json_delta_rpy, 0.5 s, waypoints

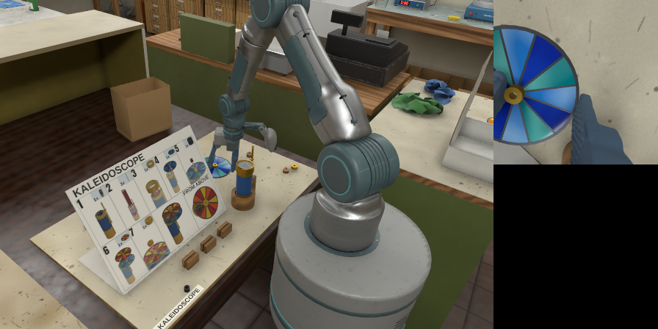R 532 -142 90, 5 -4 -100, -77 -64 -1, 65. Camera -224 640 849, 54 -62 -57, -73 -68 5

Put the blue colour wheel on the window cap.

{"arm": {"position": {"x": -54.1, "y": -11.6, "z": 165.8}, "rotation": {"roll": -0.7, "pitch": -6.1, "yaw": 0.1}, "grip": 0.66}}
